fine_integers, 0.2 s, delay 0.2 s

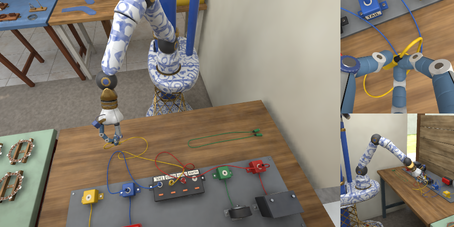R 581 -262 157, 62 -8 -78, -58 -71 -39, 6, tips 0 -15 145, 5 7 142, -6 8 144. Base. Camera 836 -33 764, -52 2 -85, 7 100 -2
58128,-26181,15662,-25826,10962,-9478,571,0,-1493,14534,473,672,14219,-564,755,14411,0,0,0

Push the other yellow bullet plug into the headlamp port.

63960,-36551,15752,-27405,8848,-13016,3185,0,1606,12437,-2331,-1325,11413,2532,-1447,11212,-3,10,0
